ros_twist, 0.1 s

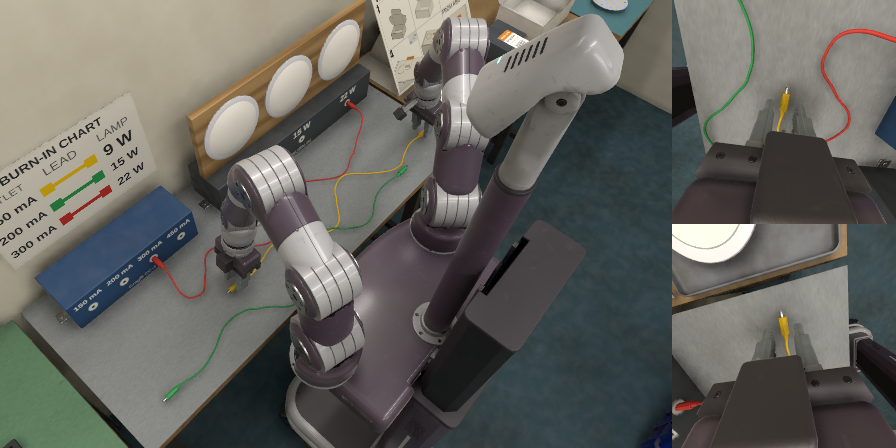R 312 -518 36, -2 -17 -99, -100 6 1, 30. L 348 155 35, 0 17 -99, 100 -5 -1, 30. Base. Camera -132 469 1118, 32 -45 -84, -76 -65 6

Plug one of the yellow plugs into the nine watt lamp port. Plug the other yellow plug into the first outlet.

right_twist: {linear: {x: -0.009, y: -0.005, z: -0.046}, angular: {x: 0.00, y: 0.00, z: 0.00}}
right_gripper: {position: 0.030}
left_twist: {linear: {x: 0.007, y: 0.016, z: -0.047}, angular: {x: 0.00, y: 0.00, z: 0.00}}
left_gripper: {position: 0.030}
cmd_vel: {linear: {x: 0.000, y: 0.000}, angular: {z: 0.00}}
